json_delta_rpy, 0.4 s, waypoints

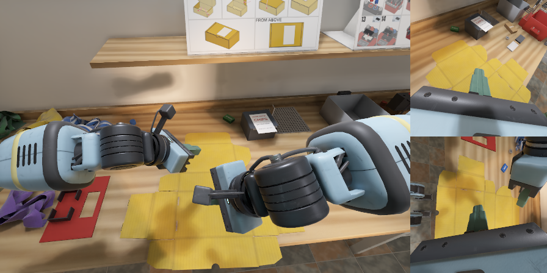R 351 -6 190, 34 48 -81, 83 26 50, 0. L 486 26 191, 51 -58 -64, -75 -66 1, 0. Base. Head 0 46. Camera 166 0 571, 70 0 -71, 0 -100 0

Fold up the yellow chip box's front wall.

{"right": {"position": {"x": -31.0, "y": -15.6, "z": -72.3}, "rotation": {"roll": -17.1, "pitch": 13.7, "yaw": -13.7}}, "left": {"position": {"x": 6.3, "y": -3.3, "z": -45.8}, "rotation": {"roll": 3.7, "pitch": 20.0, "yaw": 15.2}}}
